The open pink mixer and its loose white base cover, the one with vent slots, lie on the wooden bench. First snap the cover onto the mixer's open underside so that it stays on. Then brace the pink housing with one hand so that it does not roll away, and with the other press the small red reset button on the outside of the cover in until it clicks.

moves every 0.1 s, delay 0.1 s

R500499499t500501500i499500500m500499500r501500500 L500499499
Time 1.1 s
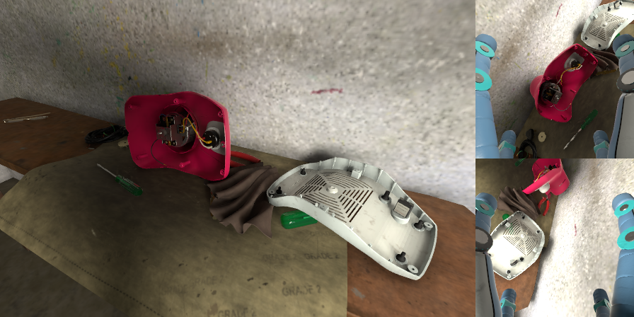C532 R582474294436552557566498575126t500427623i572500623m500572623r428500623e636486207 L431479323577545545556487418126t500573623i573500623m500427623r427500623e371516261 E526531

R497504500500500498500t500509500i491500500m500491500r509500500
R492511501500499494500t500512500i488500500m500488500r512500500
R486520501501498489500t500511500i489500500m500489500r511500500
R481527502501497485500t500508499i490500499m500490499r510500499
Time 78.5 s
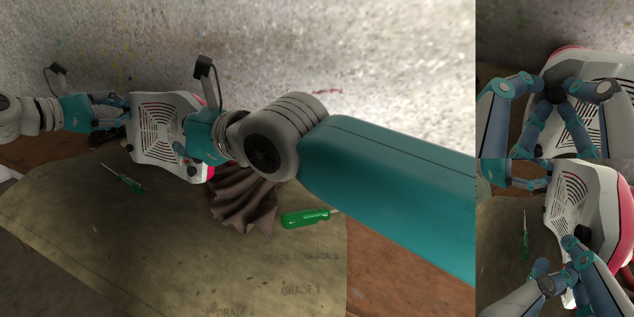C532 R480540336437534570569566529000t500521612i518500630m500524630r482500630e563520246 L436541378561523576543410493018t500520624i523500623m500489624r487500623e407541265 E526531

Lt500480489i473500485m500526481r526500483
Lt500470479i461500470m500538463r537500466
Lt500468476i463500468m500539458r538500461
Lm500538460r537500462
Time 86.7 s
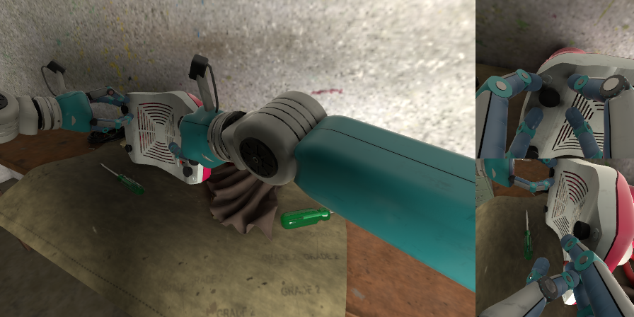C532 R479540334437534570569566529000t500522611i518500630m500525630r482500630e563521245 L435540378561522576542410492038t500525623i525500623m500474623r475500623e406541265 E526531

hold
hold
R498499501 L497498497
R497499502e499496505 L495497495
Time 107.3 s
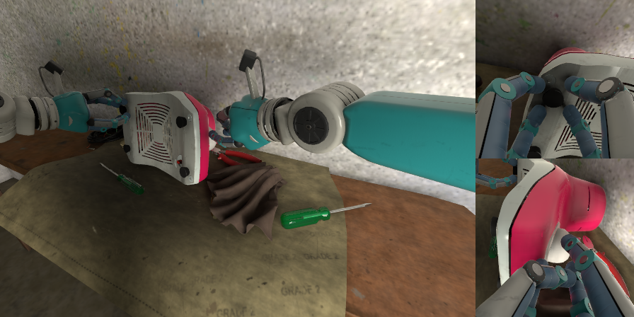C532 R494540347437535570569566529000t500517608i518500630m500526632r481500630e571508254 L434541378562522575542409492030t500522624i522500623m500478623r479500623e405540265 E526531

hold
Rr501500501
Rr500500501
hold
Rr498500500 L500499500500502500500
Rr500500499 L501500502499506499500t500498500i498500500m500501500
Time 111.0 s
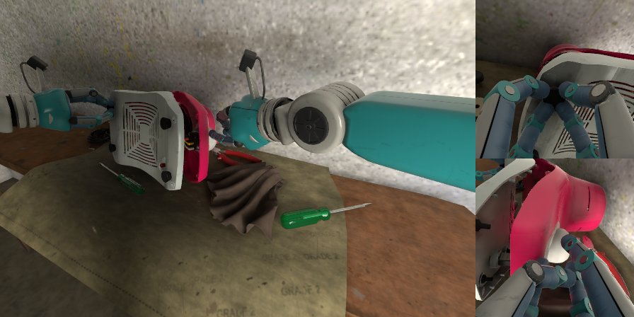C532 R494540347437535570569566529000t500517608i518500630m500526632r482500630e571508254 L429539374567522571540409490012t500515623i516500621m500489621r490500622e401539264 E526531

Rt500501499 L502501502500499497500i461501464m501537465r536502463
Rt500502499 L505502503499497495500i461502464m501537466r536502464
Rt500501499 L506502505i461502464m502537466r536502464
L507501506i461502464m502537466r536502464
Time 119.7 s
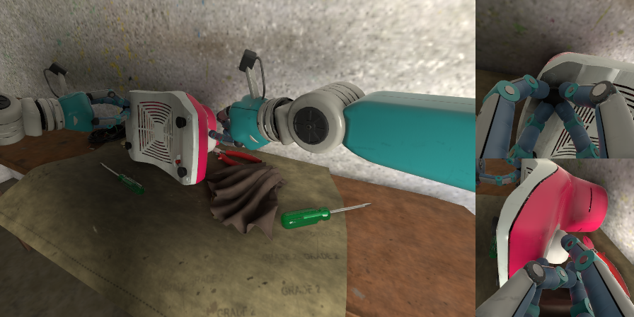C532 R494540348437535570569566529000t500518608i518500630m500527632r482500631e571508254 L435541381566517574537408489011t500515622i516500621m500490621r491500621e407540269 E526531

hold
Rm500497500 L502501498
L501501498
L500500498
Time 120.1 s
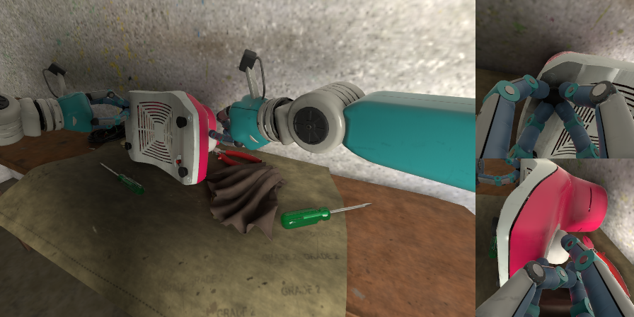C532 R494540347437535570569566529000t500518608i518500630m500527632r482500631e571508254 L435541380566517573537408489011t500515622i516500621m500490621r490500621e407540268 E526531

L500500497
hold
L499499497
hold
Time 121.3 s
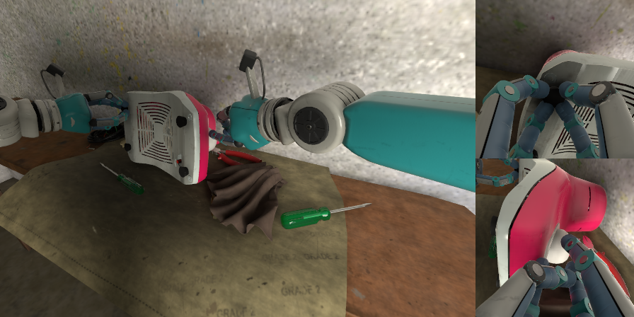C532 R494540347437535570569566529000t500517609i518500630m500526632r482500631e571508254 L434541379566518573536407490013t500515623i517500622m500489622r490500622e406540267 E526531

Rt500501499 Lt500501500i501500500m500499500r500500499
Lt500501499r499500499
Rt500501499
Lm500500499
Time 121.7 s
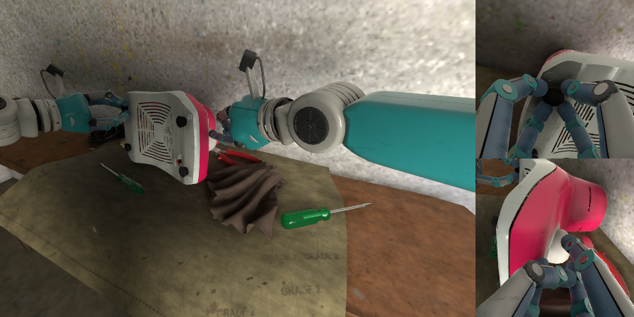C532 R494540347437535570569566529000t500517608i518500630m500526632r482500631e571508254 L434541379566518573536407490017t500518623i518500622m500488622r487500622e406540267 E526531

Lt500501499i501500499m500498499r499500499
hold
Li502500500
hold
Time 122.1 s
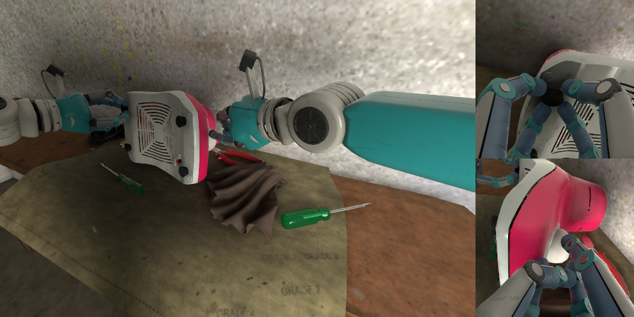C532 R494540347437535570569566529000t500517608i518500630m500526632r482500631e571508254 L435541379566518573536407490020t500519622i520500621m500486621r487500621e406540267 E526531

Rt500501499 Lt500502500i504500500m500495501r493500501
L499499499t500503501i506500502m500494502r493500502
Li506500502m500494502r493500502
Lm500495502
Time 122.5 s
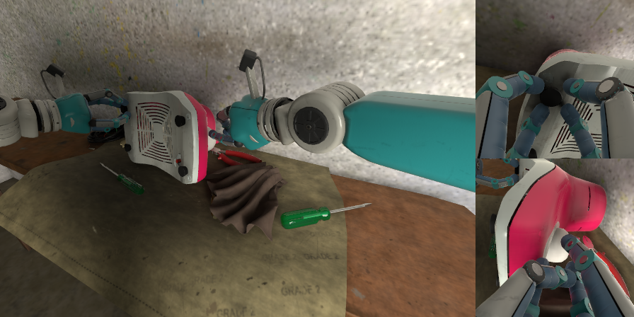C532 R494540347437535570569566529000t500517608i518500630m500526632r482500631e571508254 L434541379566518573536407490025t500521623i523500622m500482622r482500622e406540267 E526531

Rt500502499 Li501500501m500495502
Rm500497500 Li497500500m500494502
Li496500500r499500500
Lm500494502
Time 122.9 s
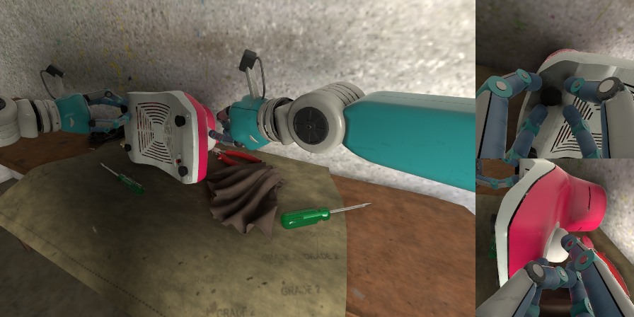C532 R494540347437535570569566529000t500518609i518500630m500527632r482500631e571508254 L434541379566518573536407490028t500522623i525500623m500481622r479500623e406540267 E526531

Rt500501498 L500498499m500494502
Lm500494502
Rm500498500 L499499499
Rt500501499 L499499499
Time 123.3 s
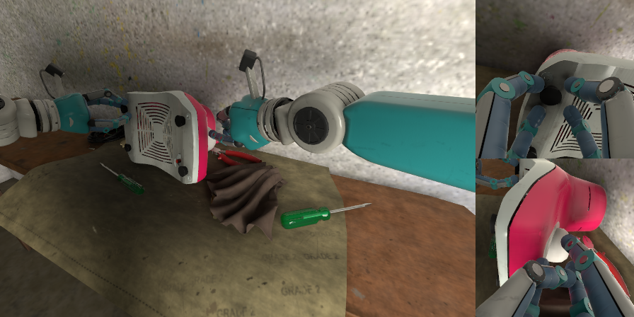C532 R494540347437535570569566529000t500517609i518500630m500526632r482500631e571508254 L434541379566518573536407490031t500522623i523500623m500477623r478500623e406540267 E526531

L499499499
L499498499
L499498498m500499500
L498498498m500503499
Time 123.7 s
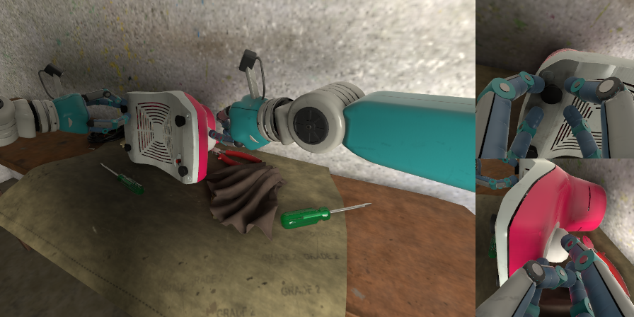C532 R494540347437535570569566529000t500517609i518500630m500526632r482500631e571508254 L434541378566518573536407490034t500522623i522500623m500474624r478500623e406540267 E526531

hold
hold
hold
L497498496m500501500
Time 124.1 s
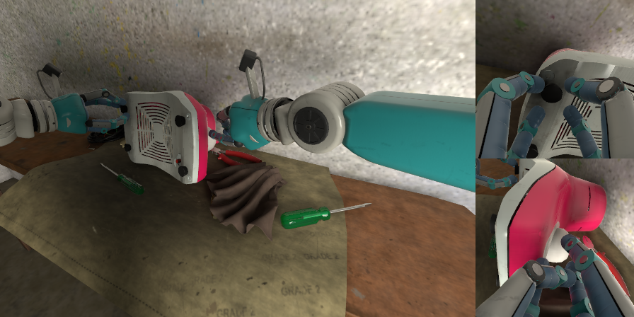C532 R494540347437535570569566529000t500517609i518500630m500526632r482500631e571508254 L433541378566518573536407490031t500522623i522500623m500477623r478500623e406540266 E526531

Rt500501498 L494497493
Rt500501499 L490496489
Rt500501499 L489494484
L497492475
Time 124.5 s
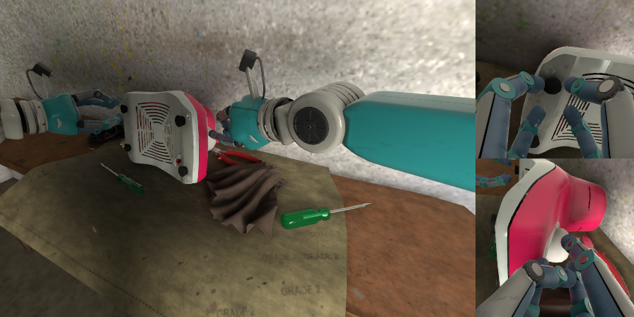C532 R494540347437535570569566529000t500517608i518500630m500526632r482500631e571508254 L430540373566518573536407490030t500522623i522500623m500478623r478500623e403540262 E526531

L508492468
Rm500497500 L515495466
Rt500502498 L519500468
Rt500502499 L522504470
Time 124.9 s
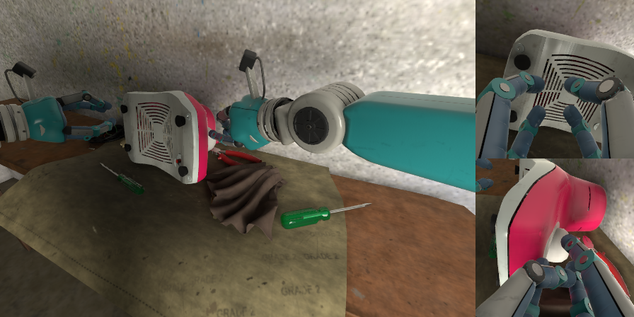C532 R494540347437535570569566529000t500517609i518500630m500526632r482500631e571508254 L434539361566518573537407490030t500522623i522500623m500478623r478500623e403542252 E526531

L524507471
Rt500501499 L525508472
Rm500498500 L525508473
L525508473
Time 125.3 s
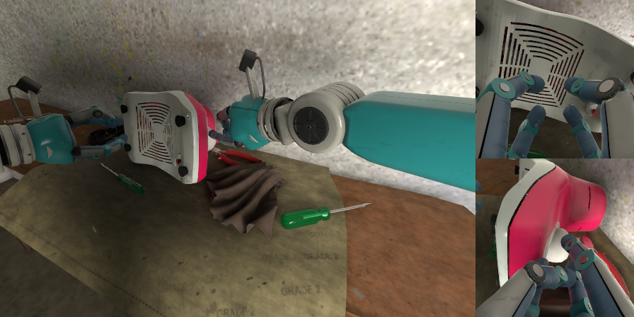C532 R494540347437535570569566529000t500517609i518500630m500526632r482500631e571508254 L445543349566518573537407490030t500522623i522500623m500478623r478500623e409544239 E526531

Rt500501498 L524507473501500500500
L521506477
L516505482
L511504487
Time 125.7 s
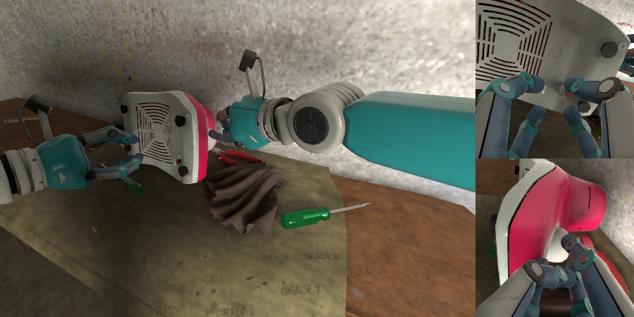C532 R494540347437535570569566529000t500517608i518500630m500526632r482500631e571508254 L456547337566518573537408490030t500522623i522500623m500478623r478500623e418545225 E526531

L508502491
L505500495
Rt500502499 L501499498
hold
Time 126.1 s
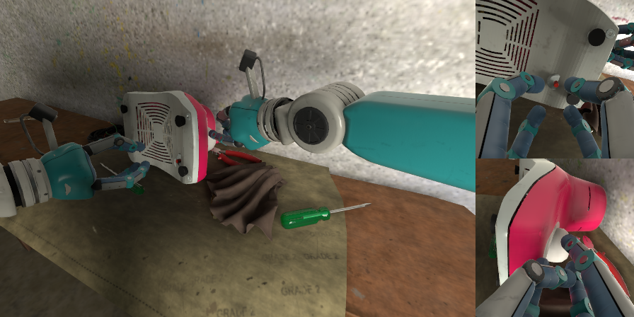C532 R494540347437535570569566529000t500517608i518500630m500526632r482500631e571508254 L458548335566518573537408490030t500522623i522500623m500478623r478500623e419544223 E526531

hold
hold
Rt500501499
hold
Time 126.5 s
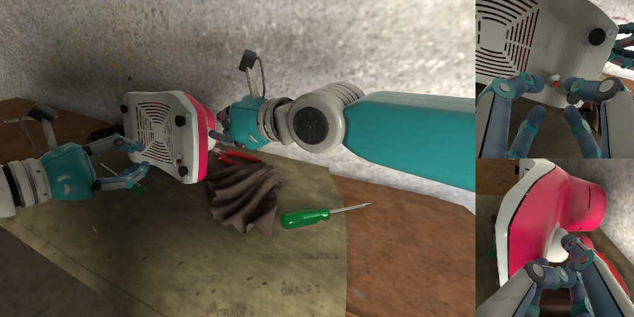C532 R494540347437535570569566529000t500518608i518500630m500527632r482500631e571508254 L458548335566518573537408490030t500522623i522500623m500478623r478500623e419544222 E526531

hold
L500499500
hold
hold
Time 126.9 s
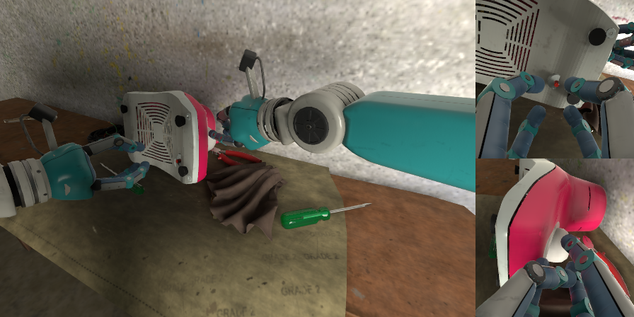C532 R494540347437535570569566529000t500518608i518500630m500527632r482500631e571508254 L458548335566518573537408490030t500522623i522500623m500478623r478500623e419544223 E526531

hold
Lt500493500i499500502m500501501r501500502
Lt500480499i503500505m500497505r502500504
Lt500464493i496500506m500504506r503500506
Lt500461486i495500505m500505505r500500506
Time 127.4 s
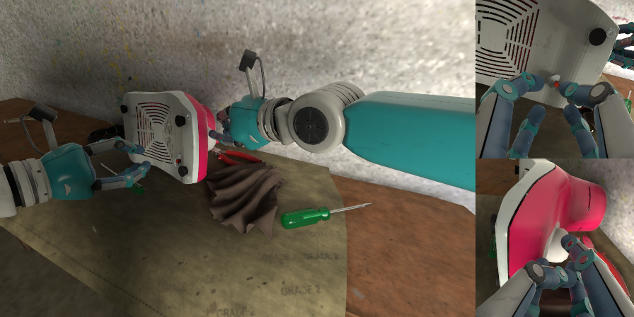C532 R494540347437535570569566529000t500518608i518500630m500527632r482500631e571508254 L458548335566518573537408490021t500510624i524500627m500476626r478500626e419544223 E526531

Lt500474488r504500503
hold
Li496500500m500502500
Lt500499499i496500497m500507496r504500497
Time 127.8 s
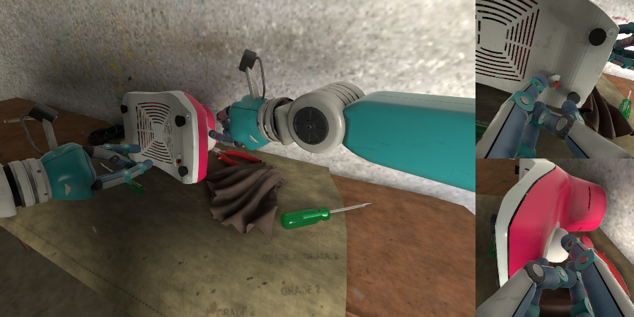C532 R494540347437535570569566529000t500518608i518500630m500527632r482500631e571508254 L458548335566518573537408490000t500482615i519500631m500478631r481500630e419544223 E526531

Lt500501501i495500487m500508487r505500488
Lt500515508i499500471m500506471r502500473
Lt500516508i503500465m500503464r498500466
Lt500518509i508500475m500504470r492500475
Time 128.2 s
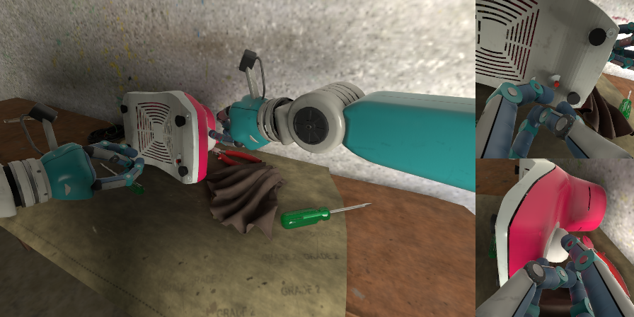C532 R494540347437535570569566529000t500518608i518500630m500527632r482500631e571508254 L458548335566518573537408490000t500484615i510500612m500477619r490500613e419544223 E526531

Lt500510505i507500485
Lt500504501i505500495m500497496
Li503500497m500498497r497500497
L500499500t500501500m500499497r498500497
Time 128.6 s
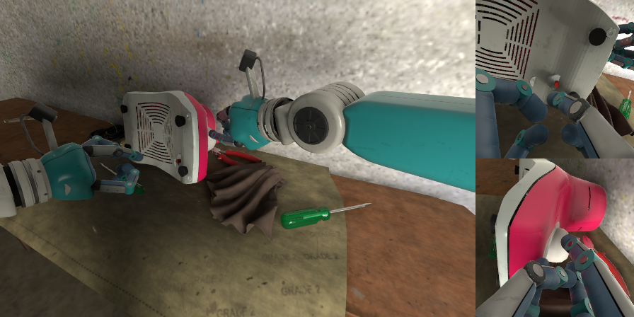C532 R494540347437535570569566529000t500518608i518500630m500527632r482500631e571508254 L458548335566518573537408490004t500499623i518500592m500482594r482500594e419544223 E526531

R499499500 L503501501r499500497
L506504502
R499499500 L510507504
R498499500 L512508505
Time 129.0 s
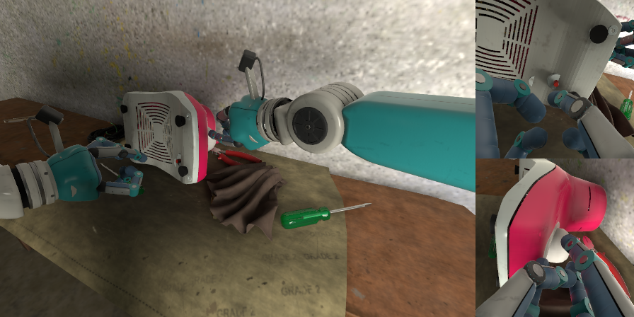C532 R494540348437535570569566529000t500518608i518500630m500527632r482500631e571508254 L461550336566518573537408489005t500500623i519500591m500481591r481500591e421545224 E526531

L513508506
L513508506
R498498500 L511506506499500499500
L508504506
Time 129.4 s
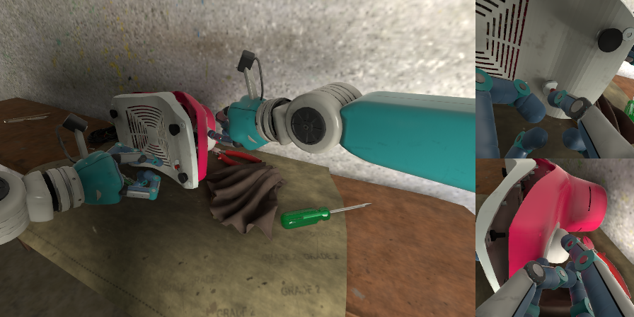C532 R494541348437535570569566529000t500518608i518500630m500527632r482500631e571508254 L466553338566518573536407490005t500500623i519500591m500481591r481500591e424546226 E526531

R498499500 L505502505500500500500
L504502503
hold
hold
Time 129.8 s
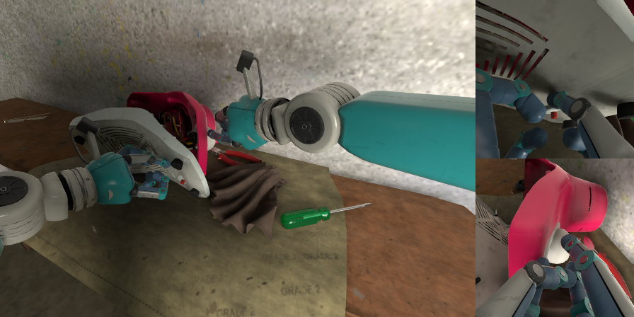C532 R493541348437535570569566529000t500518608i518500630m500527632r483500630e570508254 L468555340566518573536407490004t500499623i519500591m500481591r481500591e425546228 E526531

Lt500502501
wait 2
R500498498
R502497496r498500501
R506495492r497500501 L500498500t500502502
R510493487
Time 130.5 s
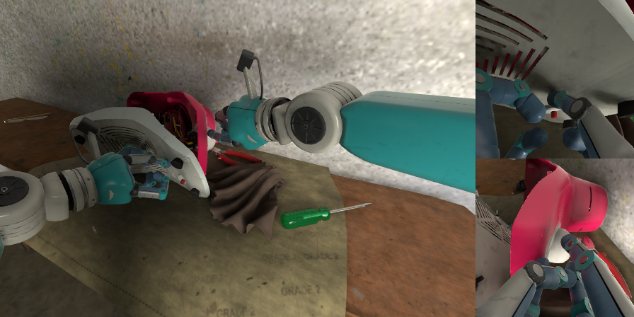C532 R494540347437535570569566529000t500518608i518500630m500527632r483500631e571509254 L468555340566518573536407490005t500500623i519500591m500481591r481500591e425546228 E526531

R514493480501499499500
R512493473503499498500r499500500
R502498470505498495500 Lt500502501
R490505469507496492500
